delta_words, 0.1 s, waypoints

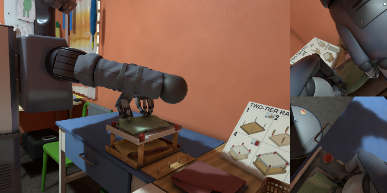R -67 281 919, 31 90 -31, -64 44 63, 1, tips 16 30 124, 21 46 124, 4 46 125, -13 47 122, -28 49 110. L 23 271 1001, 30 90 -30, -64 43 64, 0, tips 15 -33 124, 21 -49 125, 3 -45 125, -12 -47 121, -28 -49 109. Base. Camera 432, 1 18 98, 100 -7 0

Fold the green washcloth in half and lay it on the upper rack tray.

R left 6 down 8 away 4 tipaway 0 close 1t505542479i496479488m501490494r500500500l500501500 L left 5 down 9 away 5 tipaway 1t506459479i497523488m502509494r500500500l500499500 B500500500
